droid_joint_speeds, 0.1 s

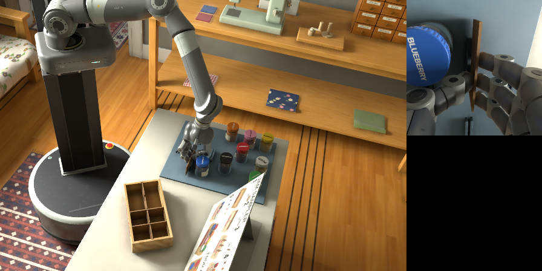R joints -70 72 -45 80 33 68 119, 510 390 837, -8 -11 -99, -59 -80 14, 0, tips 0 -12 176, 30 10 178, 0 9 178, -30 9 178. Torso joints 854. Base. Camera 1603 -92 2087, -65 31 -69, 35 93 8

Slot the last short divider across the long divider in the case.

[-0.04, -0.20, -0.07, 0.11, -0.14, 0.12, -0.04, 1.00, 0.000, 0.000, 0.000, 0.000, 0.000, 0.000, 0.000, 0.000, 0.000, 0.000, 0.000, 0.000, 0.000, 0.000, 0.000, 0.00]
